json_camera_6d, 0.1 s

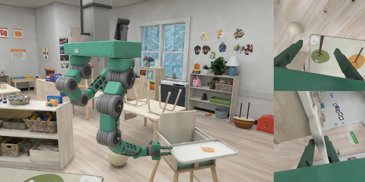R 240 404 1330, 100 0 8, 1 -98 -20, 30. L -249 85 1739, 5 97 23, -28 23 -93, 104. Base. Camera 1370, 2 -98 -20
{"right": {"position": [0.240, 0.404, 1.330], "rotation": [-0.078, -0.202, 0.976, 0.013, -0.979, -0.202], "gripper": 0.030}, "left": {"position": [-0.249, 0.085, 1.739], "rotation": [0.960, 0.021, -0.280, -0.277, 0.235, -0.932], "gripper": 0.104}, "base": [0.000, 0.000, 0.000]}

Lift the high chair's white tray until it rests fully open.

{"right": {"position": [0.240, 0.404, 1.330], "rotation": [-0.078, -0.202, 0.976, 0.014, -0.979, -0.202], "gripper": 0.019}, "left": {"position": [-0.249, 0.085, 1.739], "rotation": [0.960, 0.021, -0.281, -0.278, 0.235, -0.932], "gripper": 0.104}, "base": [0.000, 0.000, 0.000]}
